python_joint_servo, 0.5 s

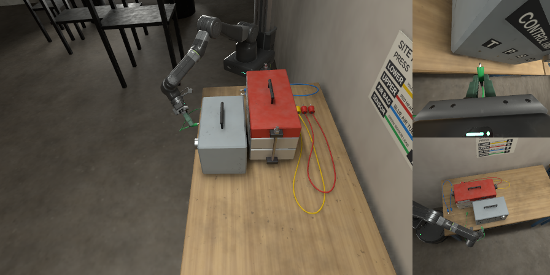R joints -5 70 33 49 69 -151, 810 174 916, 14 72 -68, 59 49 64, 12. Torso joints 474. Base. Camera 1393 907 1800, -46 -50 -73, -65 75 -10
arm.servo_j([-0.079, 1.221, 0.581, 0.853, 1.211, -2.632])
arm.gripper.move(0.012)
torso.move(0.474)
base.move(0.000, 0.000, 0.000)

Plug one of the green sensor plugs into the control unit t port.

arm.servo_j([-0.097, 1.185, 0.648, 0.832, 1.129, -2.626])
arm.gripper.move(0.000)
